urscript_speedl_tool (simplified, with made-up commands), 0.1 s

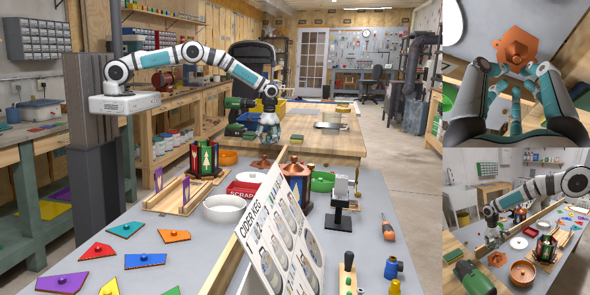R 234 432 1742, 0 100 1, 74 0 68, 37, tips 0 -31 145, 23 -7 145, 14 19 145, -14 20 145, -23 -8 145. Base. Camera 554, 0 26 97, 100 -1 0

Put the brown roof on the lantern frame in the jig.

speedl(in_tool([0.000, 0.000, 0.000, 0.00, 0.00, 0.00]), a=5)
rq_move(200)
set_thumb([0.000, 0.020, -0.018])
set_index([-0.049, 0.017, -0.025])
set_middle([-0.033, -0.045, -0.021])
set_ring([0.034, -0.046, -0.021])
set_little([0.053, 0.018, -0.021])
set_base([0.000, 0.000, 0.00])
